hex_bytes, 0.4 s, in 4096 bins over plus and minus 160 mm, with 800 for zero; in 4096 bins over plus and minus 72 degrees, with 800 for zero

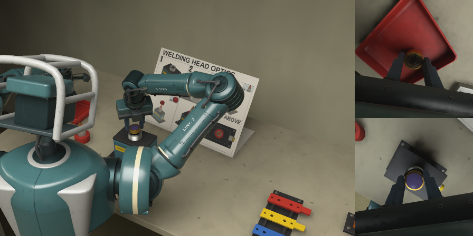R -128 845 1106, -6 97 25, 96 -1 28, 37. L -417 965 1372, 1 100 9, 16 8 -98, 37. Base. Camera 999, 1 59 81, 100 -2 0

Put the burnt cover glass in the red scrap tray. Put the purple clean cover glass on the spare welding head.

7EA7FE85F7FF80D801FFF80180D88280E800800FFF800800800
